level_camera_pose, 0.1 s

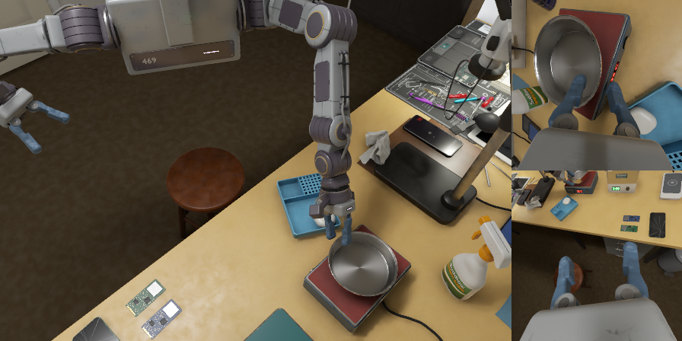R -415 591 535, 76 58 -31, -37 -1 -93, 72. L 186 810 416, 13 81 -58, -59 53 61, 30. Base. Camera 1662, 0 80 60, 100 0 0
R396648384576558469463499407072 L546702354513581442441553561030 B500500500

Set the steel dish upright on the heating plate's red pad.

L545691359513581443441553561030
